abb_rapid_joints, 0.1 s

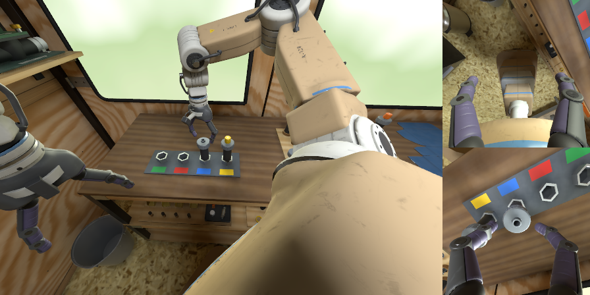R joints -50 138 48 99 -71 23 133, 407 -370 155, 0 0 -100, 99 14 0, 63, tips 0 -40 146, 0 39 147. L joints 135 -12 -106 81 -71 45 -86, 347 -2 253, 0 0 -100, 0 -100 0, 126, tips 0 75 146, 0 -74 147. Torso joints 430. Base. Head -52 45. Camera 79 -66 541, 43 -56 -71, -79 -62 0
T_ROB_R: MoveAbsJ [-50.4,137.6,47.7,99.4,-70.8,23.4,132.7], vmax, fine, tool0;
T_ROB_R: g_MoveTo 62.8;
T_ROB_R: Set_thumb [0.0,-40.0,146.1];
T_ROB_R: Set_index [0.0,39.5,146.7];
T_ROB_L: MoveAbsJ [134.8,-11.6,-106.5,81.0,-70.9,44.8,-85.8], vmax, fine, tool0;
T_ROB_L: g_MoveTo 126.1;
T_ROB_L: Set_thumb [0.0,74.6,146.0];
T_ROB_L: Set_index [0.0,-74.0,146.6];
Set_torso [430.1];
Set_base [0.0,0.0,0.0];
Set_head [-52.0,45.0];

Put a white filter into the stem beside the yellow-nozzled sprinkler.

T_ROB_R: MoveAbsJ [-39.7,134.4,42.0,105.5,-72.0,27.3,128.1], vmax, fine, tool0;
T_ROB_R: g_MoveTo 63.0;
T_ROB_R: Set_thumb [0.0,-39.8,146.1];
T_ROB_R: Set_index [0.0,40.2,146.7];
T_ROB_L: MoveAbsJ [134.8,-11.6,-106.4,81.1,-70.9,44.7,-85.7], vmax, fine, tool0;
Set_head [-51.9,45.0];
